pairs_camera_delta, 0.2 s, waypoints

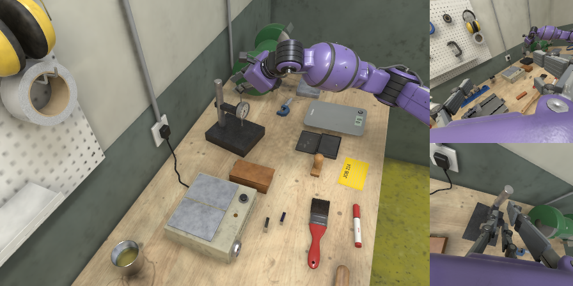R 81 -187 1002, -45 15 88, 49 -78 38, 15. L 260 286 214, -52 -50 69, 85 -35 39, 128. Camera 1712, -9 -72 -69

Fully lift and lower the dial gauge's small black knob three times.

R: position x=+0 y=-5 z=-6 rotation rx=+0.1 ry=-0.1 rz=+0.1 grip=-3 | L: position x=+1 y=+0 z=+0
